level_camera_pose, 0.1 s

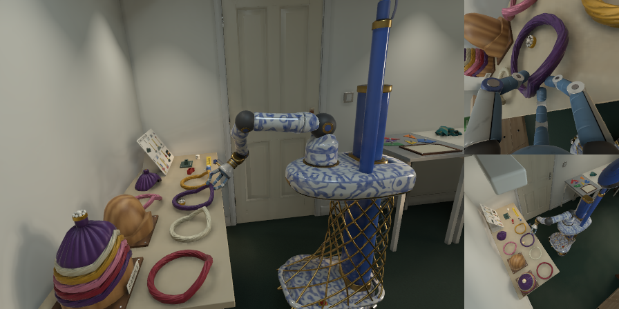R -144 550 1189, -70 58 -41, 50 81 30, 24, tips 0 -31 148, 11 7 147, -13 7 146. Base. Camera 610, -2 30 95, 100 7 0
R464637547430558459550581530024t500500500i500500500m500500500 B500500500

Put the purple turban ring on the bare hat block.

R462629546430558459550582529009t500506499i501496499m499497499
